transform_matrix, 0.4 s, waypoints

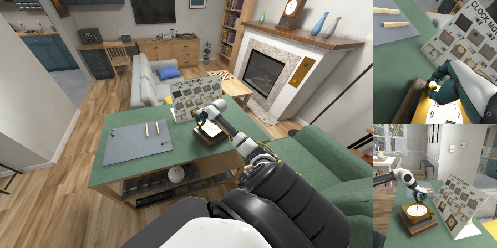R 483 -470 98, 0 0 -100, 100 1 0, 17, tips 15 30 124, 24 63 125, 6 62 125, -10 40 61, -21 40 55. Base. Head -35 46. Camera 57 -53 698, 57 -40 -72, -58 -81 0
matrix: -0.008 1.000 -0.003 0.483 1.000 0.008 -0.001 -0.470 -0.001 -0.003 -1.000 0.098; gripper: 0.017; thumb: 0.015 0.030 0.124; index: 0.024 0.063 0.125; middle: 0.006 0.062 0.125; ring: -0.010 0.040 0.061; little: -0.021 0.040 0.055
base: 0.000 0.000 0.000
head: -0.619 0.800

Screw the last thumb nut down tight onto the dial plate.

matrix: 0.742 0.670 -0.004 0.483 0.670 -0.742 0.001 -0.470 -0.003 -0.003 -1.000 0.098; gripper: 0.003; thumb: 0.016 0.042 0.120; index: 0.022 0.055 0.123; middle: 0.006 0.056 0.122; ring: -0.010 0.041 0.057; little: -0.021 0.041 0.052
